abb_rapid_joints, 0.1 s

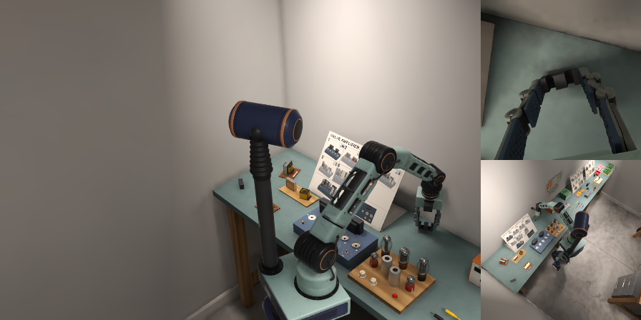R joints -19 47 -7 84 16 41 -43, 620 180 54, 13 13 -98, 73 -68 1, 54. Torso joints 385. Base. Camera -463 -996 1420, 23 80 -55, 94 -34 -10
MoveAbsJ [-19.0,46.7,-6.6,84.4,15.6,40.9,-43.5], vmax, fine, tool0;
g_MoveTo 54.1;
Set_torso [384.9];
Set_base [0.0,0.0,0.0];

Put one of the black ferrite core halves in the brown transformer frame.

MoveAbsJ [-21.4,41.8,-9.3,85.4,15.4,44.5,-36.4], vmax, fine, tool0;
g_MoveTo 46.4;
